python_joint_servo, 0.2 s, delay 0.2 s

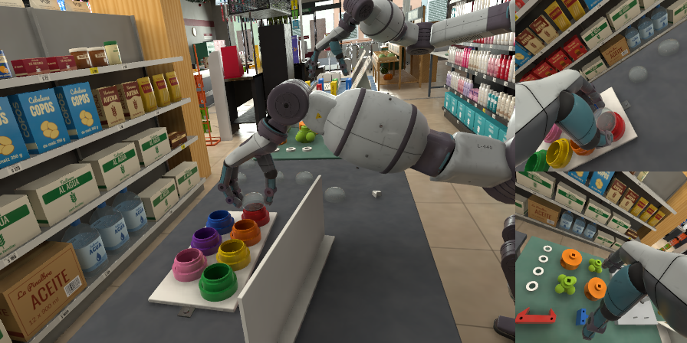R joints 104 22 -67 102 47 -98 67, 763 58 272, 0 0 -100, 100 0 0, 119, tips 21 -14 152, 30 130 154, 6 130 155. L joints 33 51 24 86 45 -77 1, 638 774 71, 0 0 -100, -94 -35 0, 50, tips 22 -21 153, 30 -93 155, 6 -91 155. Torso joints 466. Base. Camera 179 1320 402, 58 -73 -35, -80 -58 -12
right.servo_j([1.809, 0.382, -1.174, 1.772, 0.822, -1.713, 1.175])
right.gripper.move(0.119)
right.move_thumb(0.021, -0.014, 0.152)
right.move_index(0.030, 0.130, 0.154)
right.move_middle(0.006, 0.130, 0.155)
left.servo_j([0.576, 0.895, 0.412, 1.505, 0.778, -1.341, 0.018])
left.gripper.move(0.050)
left.move_thumb(0.022, -0.021, 0.153)
left.move_index(0.030, -0.093, 0.155)
left.move_middle(0.006, -0.091, 0.155)
torso.move(0.466)
base.move(0.000, 0.000, 0.000)

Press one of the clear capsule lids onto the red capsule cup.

left.servo_j([0.567, 0.887, 0.412, 1.500, 0.772, -1.326, 0.013])
left.gripper.move(0.047)
left.move_thumb(0.022, -0.023, 0.153)
left.move_index(0.030, -0.091, 0.154)
left.move_middle(0.006, -0.090, 0.154)
